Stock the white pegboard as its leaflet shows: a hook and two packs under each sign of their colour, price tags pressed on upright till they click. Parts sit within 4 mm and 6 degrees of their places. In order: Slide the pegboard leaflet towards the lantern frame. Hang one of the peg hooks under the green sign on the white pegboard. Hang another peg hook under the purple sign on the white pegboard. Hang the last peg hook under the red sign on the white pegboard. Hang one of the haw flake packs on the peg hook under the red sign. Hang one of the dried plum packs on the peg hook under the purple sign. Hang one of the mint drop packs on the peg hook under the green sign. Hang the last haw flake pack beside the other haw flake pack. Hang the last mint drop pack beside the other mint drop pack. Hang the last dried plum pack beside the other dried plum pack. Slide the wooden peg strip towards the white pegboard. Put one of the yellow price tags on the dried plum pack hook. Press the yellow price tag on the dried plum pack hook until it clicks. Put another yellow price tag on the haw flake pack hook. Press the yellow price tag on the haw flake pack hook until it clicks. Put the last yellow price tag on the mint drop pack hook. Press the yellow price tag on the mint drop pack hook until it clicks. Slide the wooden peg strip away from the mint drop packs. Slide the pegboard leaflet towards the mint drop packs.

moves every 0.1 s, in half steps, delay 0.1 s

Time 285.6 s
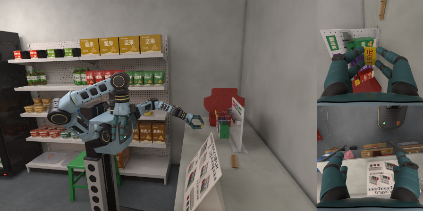C515 R462580436500600500528500596112t519434631i519566631m481566631r481434631e393556443 L577630583588546484455589508023t519519631i519481631m481480631r481519631e486604654

L534478514495500472500
L546472522492500454500
L550472527491500445500
L547482524490500444500
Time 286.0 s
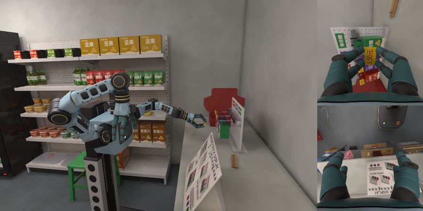C515 R462580436500600500528500596112t519434631i519566631m481566631r481434631e393556443 L582627584593534483467594506023t519519631i519481631m481480631r481519631e485605655

L543492521490502448500
L536502515492502460500
L529508512494502470500
L516508507
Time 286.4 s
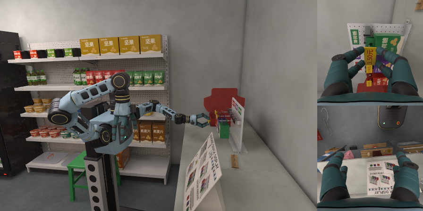C515 R462580436500600500528500596112t519434631i519566631m481566631r481434631e393556443 L591625588598504482496600500023t519519631i519481631m481480631r481519631e486608654

L506506504
hold
hold
L498498501
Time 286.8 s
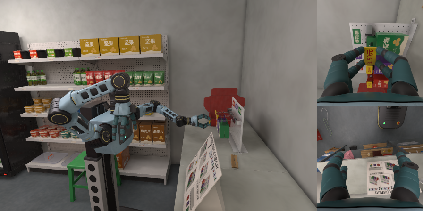C515 R462580436500600500528500596112t519434631i519566631m481566631r481434631e393556443 L593626589598497481503600499023t519519631i519481631m481480631r481519631e488609653

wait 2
L522496495t500487496i500522491m500521491r500480492
L546496492t500486495i500523490m500522490r500479491
L566496486
L566496488m500522491r500478491e548492463
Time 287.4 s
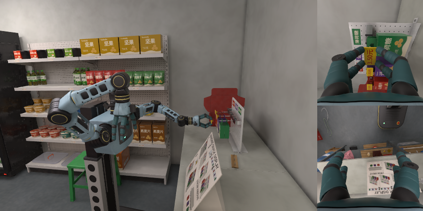C515 R462580436500600500528500596112t519434631i519566631m481566631r481434631e393556443 L598625588598496481503600499022t519519631i519481631m481481630r481519631e490609651

L554494489
L538494493
L526494496
L520496496
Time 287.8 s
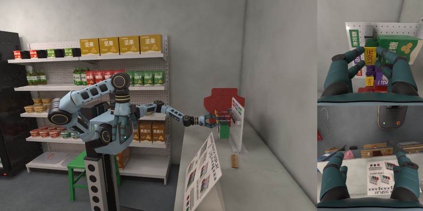C515 R462580436500600500528500596112t519434631i519566631m481566631r481434631e392556443 L607625586598496481503600499022t519519631i519481631m481481630r481519631e497608646

L514498498
hold
hold
hold
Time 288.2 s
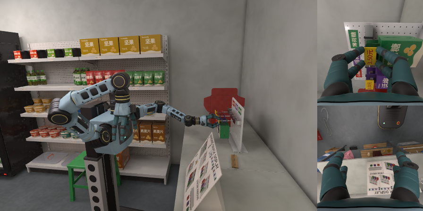C515 R462580436500600500528500596112t519434631i519566631m481566631r481434631e392556443 L610625585598497481503600499022t519519631i519481631m481481630r481519631e499608644

hold
L498498501t500489497i500517494m500516494r500483494
L496498502t500496499i500506498m500506498r500494498
Lt500501500i500499500m500499500r500501500
L494498500t500503500i500497500m500497500r500503500
L492498501t500505500i500495500m500495500r500505500
L487498501t500506500i500493500m500494500r500506500
L483500500i500495500
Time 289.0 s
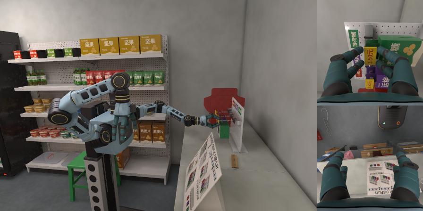C515 R462580436500600500528500596112t519434631i519566631m481566631r481434631e392556443 L609625586598497481503600499031t519524631i519477631m481477631r481523631e498608644

L479500502502498499500
L484500502
hold
hold
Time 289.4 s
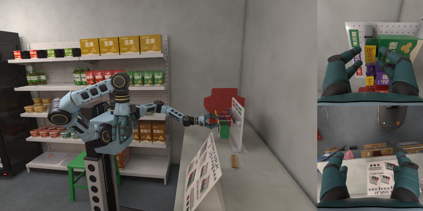C515 R462580436500600500528500596112t519434631i519566631m481566631r481434631e392556443 L606625586598497482503600500038t519527631i519473631m481473631r481527631e497608646

hold
Lt500494500i500506500m500505500r500494500
Lt500488500i500512500m500511500r500488500
Lt500488500i500512500m500511500r500488500
Lt500497499i500506498m500505499r500495499
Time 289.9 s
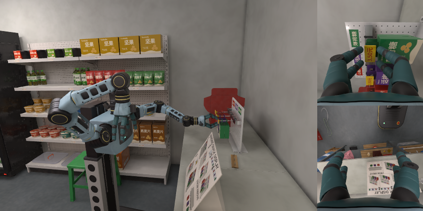C515 R462580436500600500528500596112t519434631i519566631m481566631r481434631e393556443 L606625586598497482503600500024t519520631i519480631m481479631r481520631e497608646

Lt500487495i500521491m500520492r500480492
Lt500497499i500505498m500504499r500495498
Lt500487495i500519492m500518492r500481492
Lt500504503i500493504m500494504r500507504
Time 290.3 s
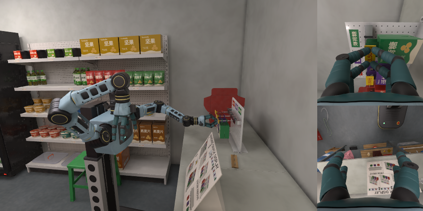C515 R462580436500600500528500596112t519434631i519566631m481566631r481434631e392556443 L606625586598497482503600500001t519510629i519493627m481491628r481508627e497608646

Lt500496499i500506498m500507498r500494498
L502498499t500505503i500491504m500493504r500508504
L506496498
L510496498
